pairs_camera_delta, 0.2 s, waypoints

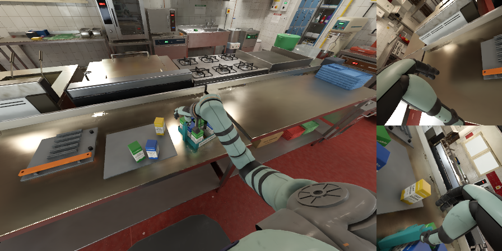R -26 -23 589, -10 47 88, -81 -56 20, 53, tips 13 6 105, 18 72 106, 4 72 106. L -618 89 215, -3 71 71, 88 35 -32, 81, tips 13 10 103, 18 -89 104, 3 -90 105. Base. Head -22 41. Camera 568, 3 -71 -71

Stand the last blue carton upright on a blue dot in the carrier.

R: position x=-39 y=+18 z=-19 rotation rx=-0.3 ry=-6.3 rz=-6.4 grip=-1 thumb thumb_x=+0 thumb_y=+0 thumb_z=+0 index index_x=+0 index_y=+0 index_z=+0 middle middle_x=+0 middle_y=+0 middle_z=+0 | L: position x=+0 y=+0 z=+0 rotation rx=+0.0 ry=+0.0 rz=+0.0 | base forward=+0 left=+0 turn_left=+0.0 | head pan=+0.2 tilt=+0.0
